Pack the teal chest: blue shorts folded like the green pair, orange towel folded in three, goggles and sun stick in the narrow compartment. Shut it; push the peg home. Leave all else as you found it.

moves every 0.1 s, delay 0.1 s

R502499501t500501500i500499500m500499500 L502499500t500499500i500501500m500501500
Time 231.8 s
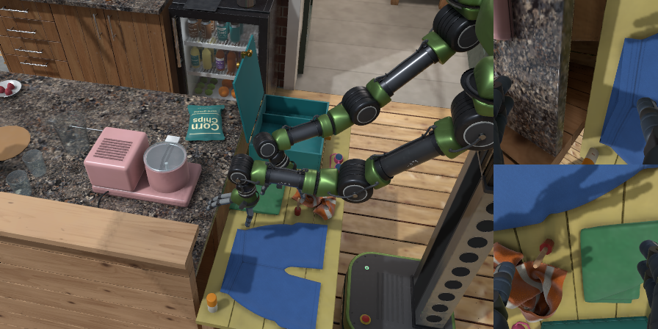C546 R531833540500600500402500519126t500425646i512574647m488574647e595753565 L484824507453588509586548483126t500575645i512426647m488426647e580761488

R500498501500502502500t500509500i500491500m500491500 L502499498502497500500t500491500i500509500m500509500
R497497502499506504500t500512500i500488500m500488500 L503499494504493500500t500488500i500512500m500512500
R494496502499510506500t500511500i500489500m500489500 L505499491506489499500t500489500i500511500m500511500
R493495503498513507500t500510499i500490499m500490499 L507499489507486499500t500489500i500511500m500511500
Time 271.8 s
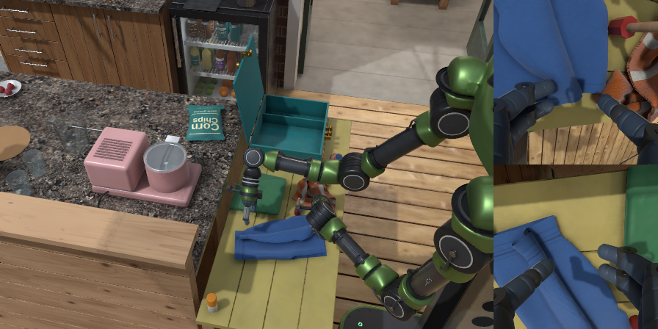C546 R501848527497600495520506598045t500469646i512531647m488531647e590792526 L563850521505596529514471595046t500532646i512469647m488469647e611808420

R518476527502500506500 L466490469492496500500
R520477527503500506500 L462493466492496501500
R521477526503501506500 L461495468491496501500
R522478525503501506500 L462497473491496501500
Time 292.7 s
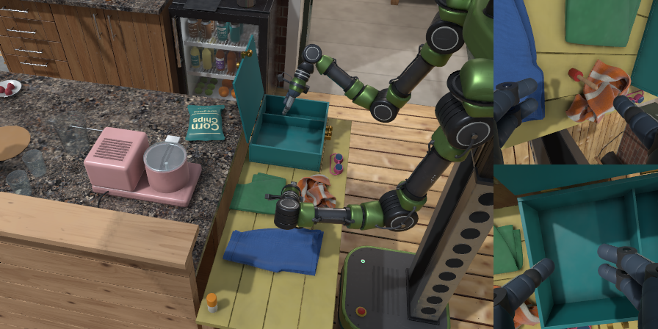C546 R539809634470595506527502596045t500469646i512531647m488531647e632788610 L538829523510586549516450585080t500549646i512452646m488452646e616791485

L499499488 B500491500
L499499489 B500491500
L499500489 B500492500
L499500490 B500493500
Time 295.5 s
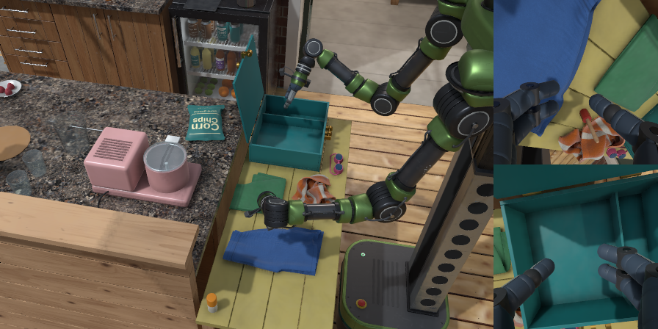C546 R541809643470595506527502596045t500469646i512531647m488531647e633788619 L517834511504595530465473590032t500524644i512475646m488475646e607787490

L474510490490479495500t500504501
L474510491491479496500
L474510492492478497500
L475511492492477499500
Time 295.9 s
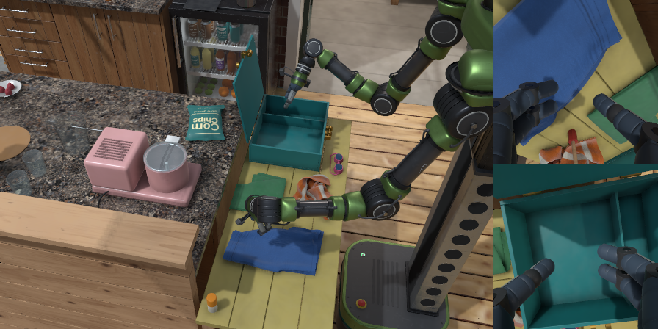C546 R541809643470595506527502596045t500469646i512531647m488531647e633788619 L507838507504598520442486580037t500528645i512473646m488474646e602785491

L475511492493477500500
L475512492493477500500
L476513493493478500500
L477514494493479500500
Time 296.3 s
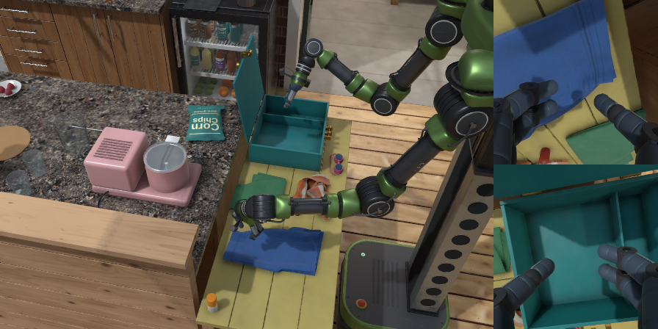C546 R541809643470595506527502596045t500469646i512531647m488531647e633788619 L498842504501599513422493562038t500528645i512473646m488473646e598783492

L481517496493479500500
L483517496494480500500
L487520498494481500500
L490521499494482500500
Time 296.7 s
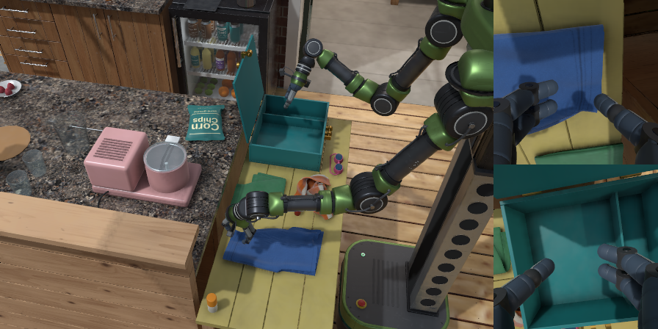C546 R541809643470595506527502596045t500469646i512531647m488531647e633788619 L491849503500600505409498541038t500528645i512473646m488473646e593781494

L494527500496487500500
L496531501498493500500
L499524500499497500500
hold
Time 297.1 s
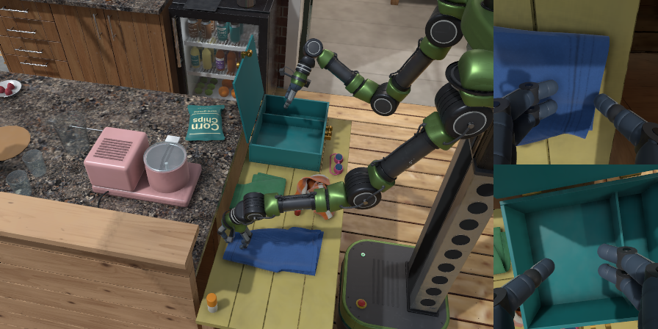C546 R541809643470595506527502596045t500469646i512531647m488531647e633788619 L488859502500600501404500527038t500528645i512473646m488473646e589778496

hold
hold
L501499500
hold
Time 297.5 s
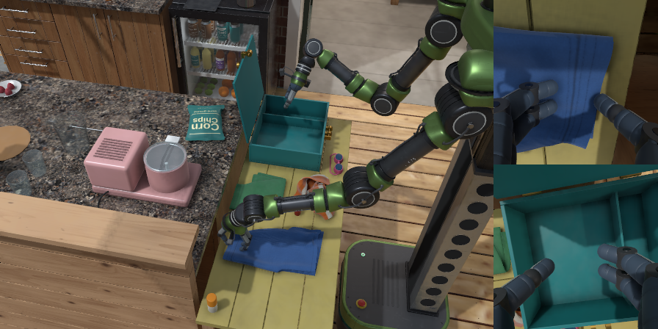C546 R541809643470595506527502596045t500469646i512531647m488531647e633788619 L488860502500600500404500527038t500528645i512473646m488473646e587777496

hold
hold
L501500500
L501501500
hold
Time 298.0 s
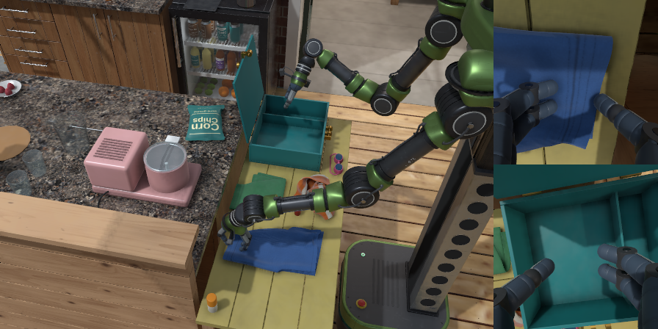C546 R541809643470595506527502596045t500469646i512531647m488531647e633788619 L488861502500600500404500527038t500528645i512473646m488473646e587777496

L502501500
hold
L502501500
L501501499
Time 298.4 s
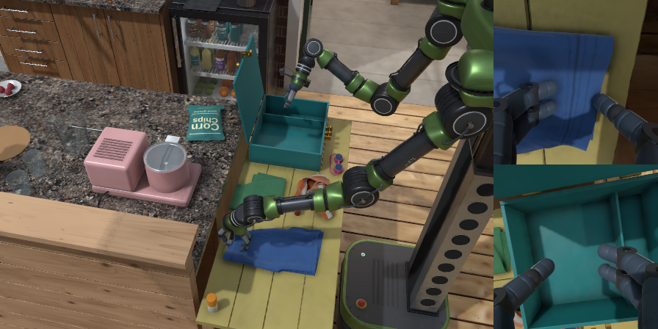C546 R541809643470595506527502596045t500469646i512531647m488531647e633788619 L488861503500600500404500527038t500528645i512473646m488473646e587776496

hold
L501500499
L501501500
hold
hold
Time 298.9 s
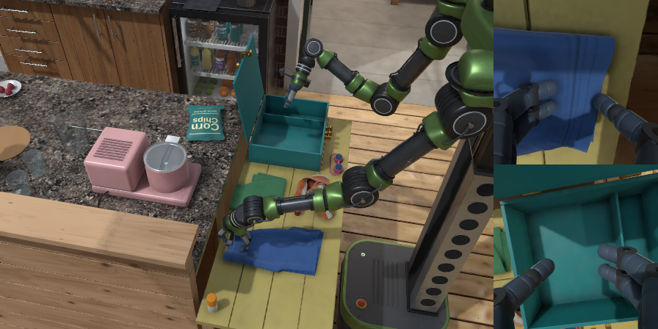C546 R541809643470595506527502596045t500469646i512531647m488531647e633788619 L488862502500600500404500527038t500528645i512473646m488473646e587776496

L501501500
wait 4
L501502500i500499501m500499501
hold
hold
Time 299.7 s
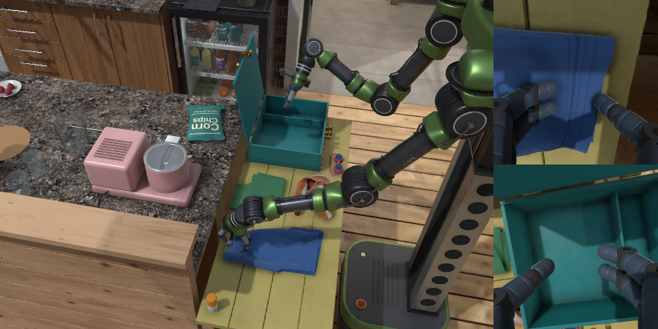C546 R541809643470595506527502596045t500469646i512531647m488531647e633788619 L488862502500600500404500527038t500528645i512473646m488473646e586776496

hold
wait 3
Lt500495500i500505500m500505500
hold
Li500505500m500506500
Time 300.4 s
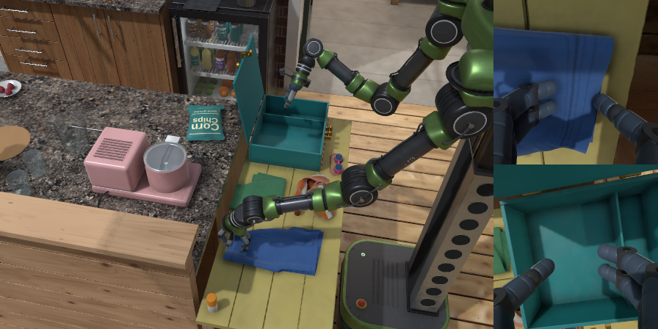C546 R541809643470595506527502596045t500469646i512531647m488531647e633788619 L488862503500600500404500527037t500527645i512473647m488473647e586776496

Lt500495500i500505500m500505500
Lt500495500i500505500m500505500
Lt500495500i500505500m500506500
Lt500495500i500505500
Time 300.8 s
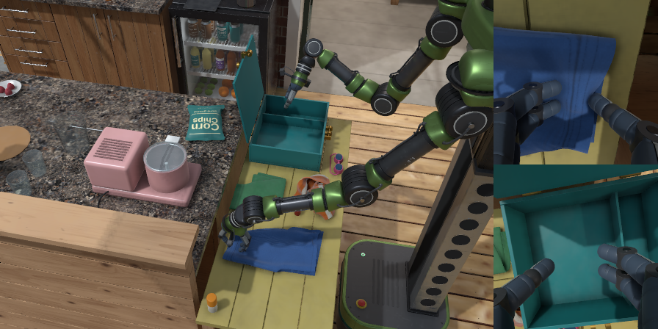C546 R541809643470595506527502596045t500469646i512531647m488531647e633788619 L488862502500600500404500527027t500521645i512477647m488478647e586776496

Lt500495500i500505500m500506500
Lt500495500i500505500m500506500
Lt500494500i500505500m500506500
Lt500494500i500506500m500507500
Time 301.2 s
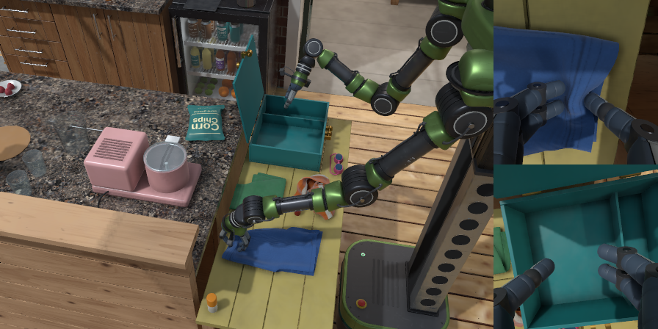C546 R541809643470595506527502596045t500469646i512531647m488531647e633788619 L488862502500600500404500527019t500517646i512481647m488481647e586776496

Lt500494499m500502499
L501502499t500493500i500506500m500501499
Lt500494499i500507499
Lt500494499i500502499
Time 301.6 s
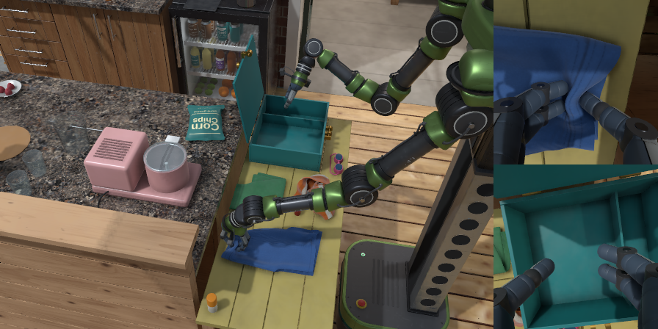C546 R541809643470595506527502596045t500469646i512531647m488531647e633788619 L488862502500600500404500527012t500512646i512483648m488482647e586776496

L502502500t500497499i500504499m500502500
Lt500488494i500512496m500510497
Lt500479488i500520492m500518493
Lt500473483i500525489m500522490
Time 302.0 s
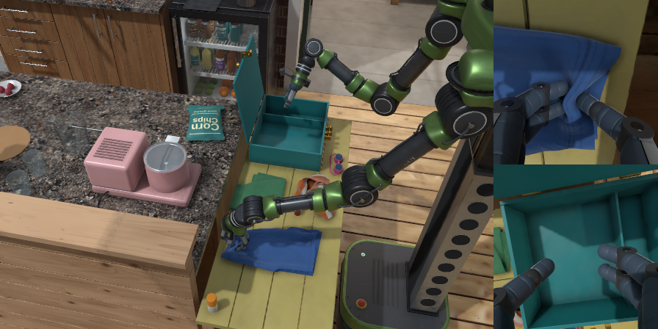C546 R541809643470595506527502596045t500469646i512531647m488531647e633788619 L488862502500600500404500527006t500508645i512484647m488485646e586776496

hold
hold
L501502500t500476485
hold
hold
hold
hold
hold
L501502500
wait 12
L504495499
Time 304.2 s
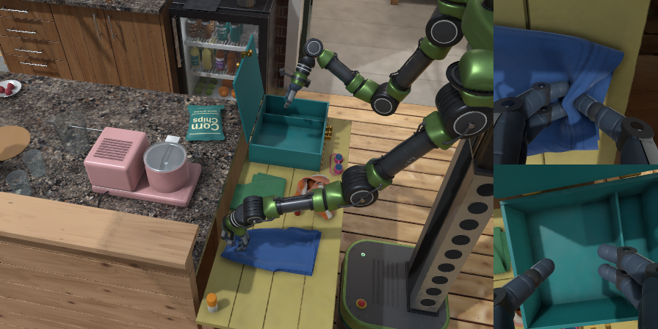C546 R541809643470595506527502596045t500469646i512531647m488531647e633788619 L488862502500600500404500527003t500506644i512485646m488488645e586776496

L507490498501500502500
L511484497
L514481496501500503500
L517479495501500503500
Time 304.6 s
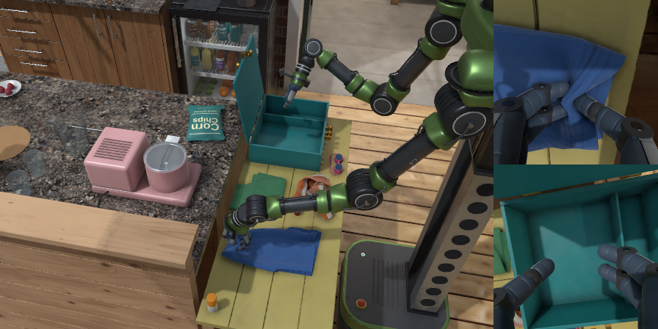C546 R540809643470595506527502596045t500469646i512531647m488531647e633788619 L490859502499600500404499527002t500506644i512485646m488488645e590779496

L519480495501500503500
L519481495501500503500
L519483495501500503500
L519486495501500503500
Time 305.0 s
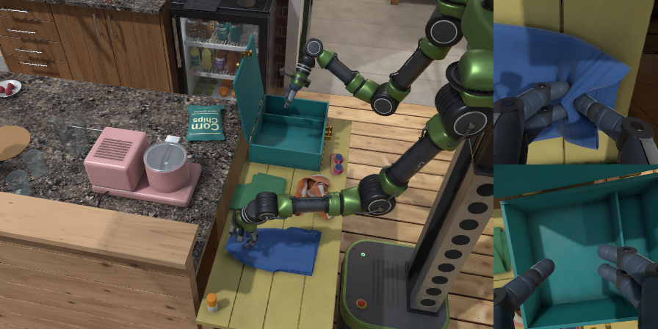C546 R541809643470595506527502596045t500469646i512531647m488531647e633788619 L496852500495600501404494527002t500506644i512485646m488489645e601784495

L518488495501500503500
L513492496
hold
hold
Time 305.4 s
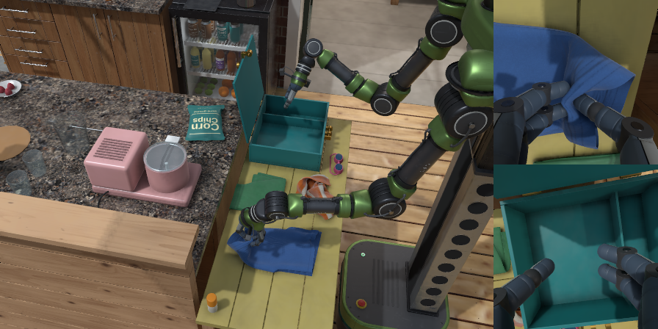C546 R541809643470595506527502596045t500469646i512531647m488531647e633788619 L501848499491600502404491527002t500506644i512485646m488489645e609788494

hold
hold
L505494498500500501500
L511488497501500502500
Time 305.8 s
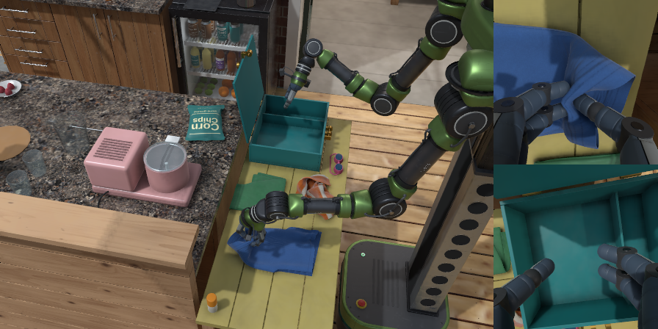C546 R541809643470595506527502596045t500469646i512531647m488531647e633788619 L501848499492600502404491527002t500506644i512485646m488489645e609788494

L515484496501500503500
L518483495501500503500
L519483495501500503500
L520483495501500503500
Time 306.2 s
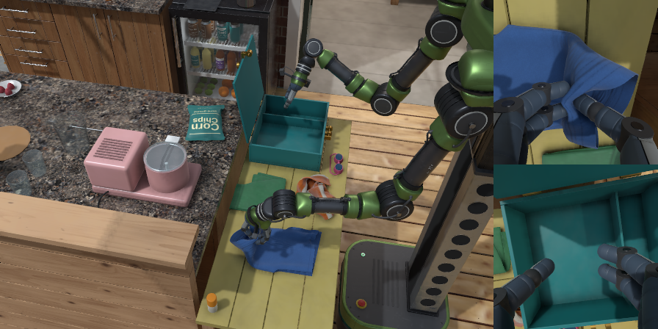C546 R541809643470595506527502596045t500469646i512531647m488531647e633788619 L506843497488599503404488527002t500506644i512485646m488489645e615790494

L521483494501500504500
L523483493501500505500
L526484492501500505500
L527485493502500506500
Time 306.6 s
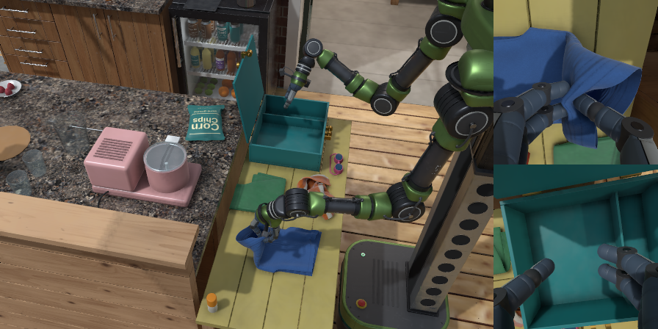C546 R541809643470595506527502596045t500469646i512531647m488531647e633788619 L513838495483598504405483526002t500506644i512485646m488489645e624792494

L527490493502500507500
L527496492502500508500
L526505492502500508500
L526512492503500508500
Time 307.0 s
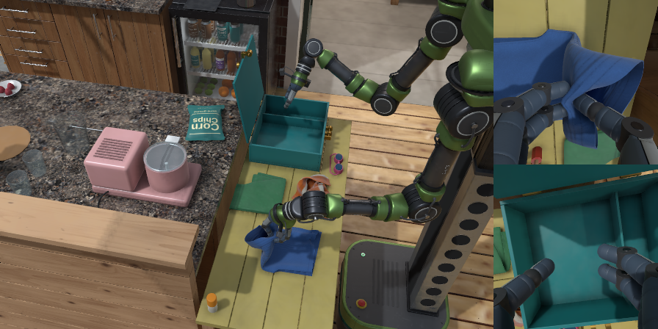C546 R541809643470595506527502596045t500469646i512531647m488531647e633788619 L522835493475597507407474526002t500506644i512485646m488489645e636793495

L525519493503500508500
L524521493503500509500m500516493
L523522493502500508500
L522520493502500508500
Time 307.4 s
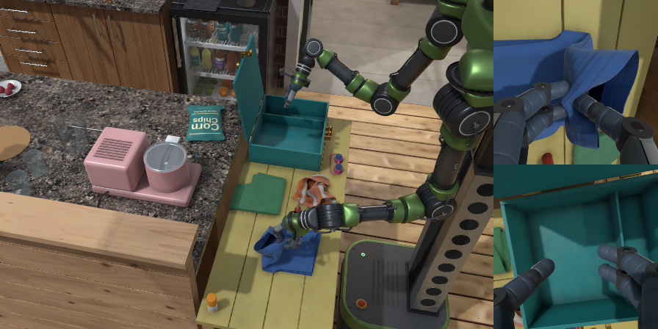C546 R541809643470595506527502596045t500469646i512531647m488531647e633788619 L530841491465593510410464525002t500506644i512485646m488489645e649793497

L521519494502500507500
L521519494502499506500
L520518495501499506500
L518517495501500506500
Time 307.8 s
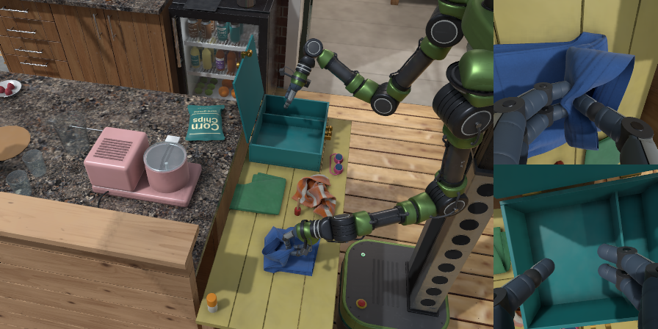C546 R541809643470595506527502596045t500469646i512531647m488531647e633788619 L537848489458590512413456524001t500506643i512487646m488489645e658792499

L516516495501500506500
L515515495502500505500
L510510497501500503500
hold
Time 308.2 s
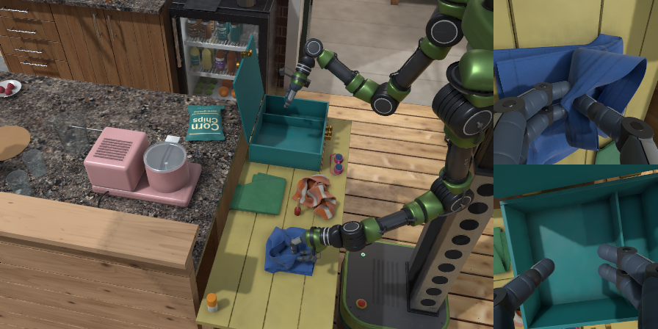C546 R541809643470595506527502596045t500469646i512531647m488531647e633788619 L542853487452587513416450523001t500506643i512487646m488489645e662791502

L502501499
hold
hold
L506500499501500502500
L512500497501500504500
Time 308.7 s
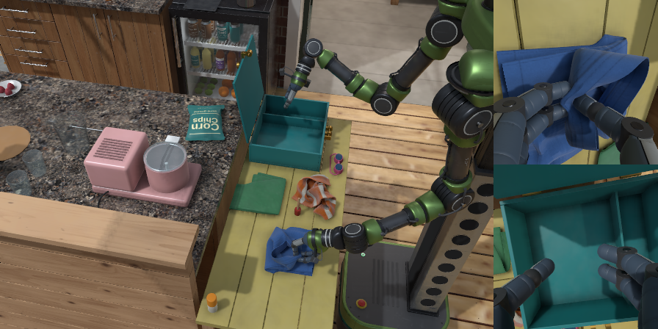C546 R541809643470595506527502596045t500469646i512531647m488531647e633788619 L543854487452587513417450523001t500506643i512487646m488489645e663791503

L517501496502500506500
L518500495502500507500
L515500496502500506500
L509500497
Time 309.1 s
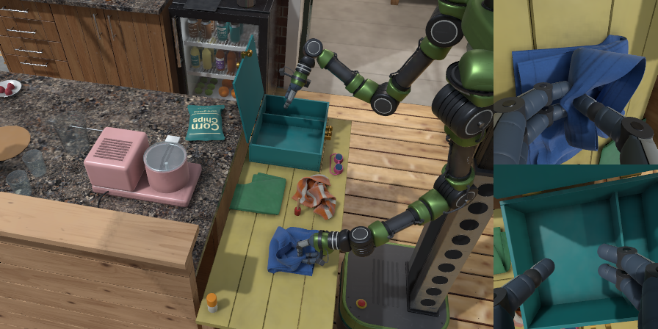C546 R541809643470595506527502596045t500469646i512531647m488531647e633788619 L547854486447583515420445522001t500506643i512487646m488489645e666789506

hold
hold
hold
hold
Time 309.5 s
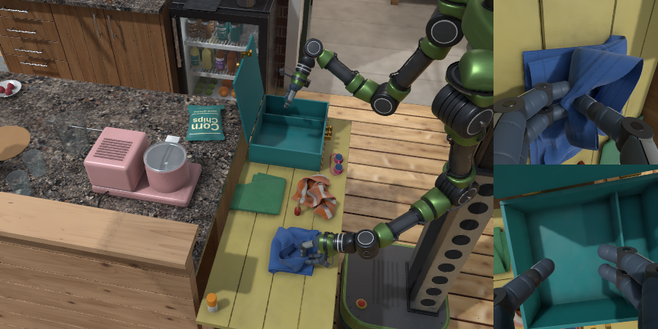C546 R541809643470595506527502596045t500469646i512531647m488531647e633788619 L549854485444582516421442522001t500506643i512487646m488489645e667789508

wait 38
L501499499
hold
hold
hold
Lt500478487i500521491m500515493
Lt500491494i500510495m500505497
Lt500514501i500491500m500488501
Lt500528502i500479500m500477502
Lt500532502i500476501m500475502
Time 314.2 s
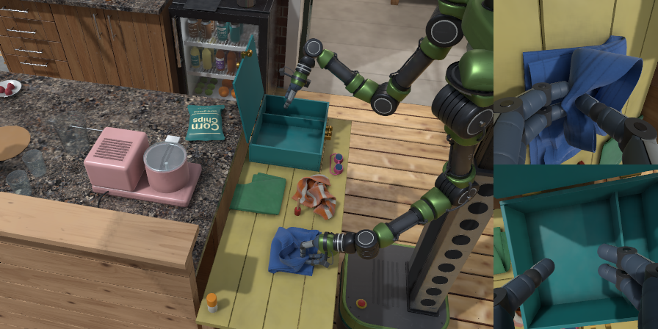C546 R541809643470595506527502596045t500469646i512531647m488531647e633788619 L549854485444582516421442522010t500511643i512484646m488485645e667789508

Lt500522501i500482501m500483501
Lt500509500i500493500m500493500
Lt500501500
hold
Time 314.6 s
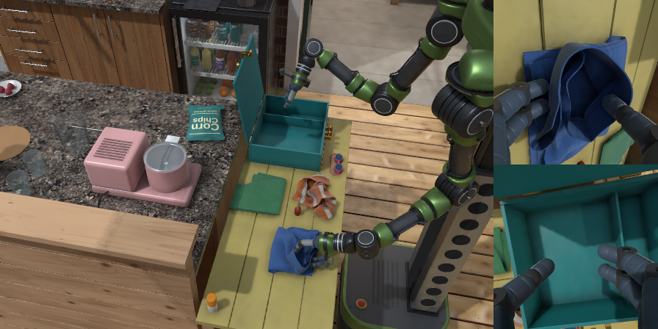C546 R541809643470595506527502596045t500469646i512531647m488531647e633788619 L549854485444582516421442522056t500537645i512464647m488464647e667789508

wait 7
L501500500499500496500
L501499500498500492500
L501498500497500490500
L502498499497500489500
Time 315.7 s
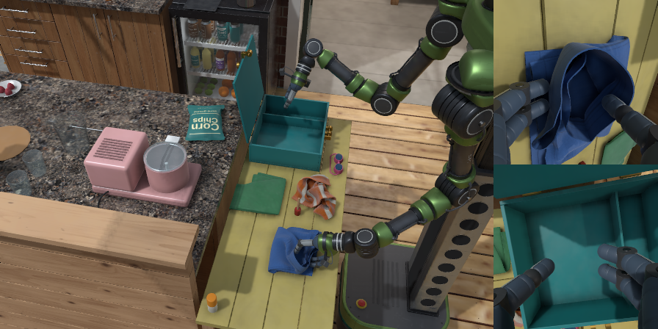C546 R541809643470595506527502596045t500469646i512531647m488531647e633788619 L550854485448584515419446522055t500537645i512464647m488464647e667789507

L503499499496500488500
L503499499496500486500
L504499499496500486500
L505498498496500485500
